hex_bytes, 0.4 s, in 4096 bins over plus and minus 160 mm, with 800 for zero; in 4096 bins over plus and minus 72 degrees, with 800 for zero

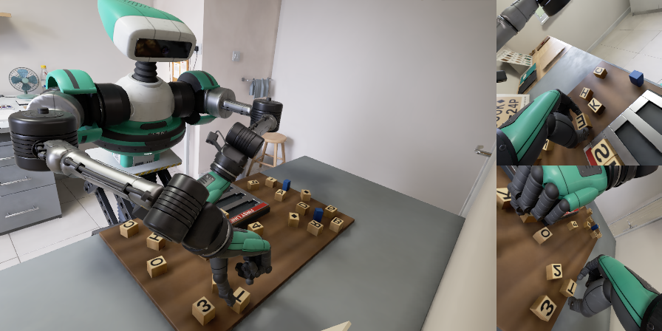R 26 376 342, 22 97 -14, 57 -1 82, 23, tips 15 21 124, 15 73 125, 6 43 74, -10 40 66, -22 39 60. L -79 381 489, 1 100 0, 80 0 59, 13, tips 15 -28 124, 15 -69 125, 7 -44 73, -10 -40 65, -21 -39 59. Base. Camera 429, 4 41 91, 99 -10 0

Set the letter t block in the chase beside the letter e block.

800800800800800800C248008008008008008008008008008008008008008008008759F159B8077AB411FFF8097BD7E58018517E48017FF7E18018007E280D7F37E4800800800
